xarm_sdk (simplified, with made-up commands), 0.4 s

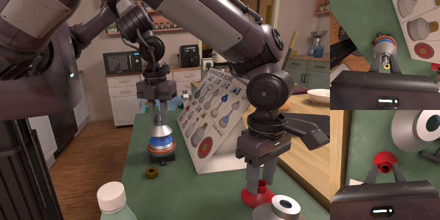R 549 -380 882, 0 0 -100, -96 -28 0, 42. L 380 -135 964, 0 0 -100, 77 -64 0, 24. Base. Camera 291 -671 1179, 19 93 -32, 97 -22 -7
right.set_servo_cartesian([548.8, -380.3, 881.8, -179.9, 0.1, -73.5])
right.set_gripper_position(324)
left.set_servo_cartesian([379.9, -134.9, 964.5, 180.0, -0.1, 50.4])
left.set_gripper_position(185)
base.move(0.0, 0.0, 0.0)

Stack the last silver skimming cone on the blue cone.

right.set_servo_cartesian([548.8, -380.8, 881.7, -179.8, 0.1, -73.4])
left.set_servo_cartesian([380.2, -134.5, 949.4, 179.9, -0.1, 50.3])
left.set_gripper_position(140)
base.move(0.0, 0.1, 0.0)
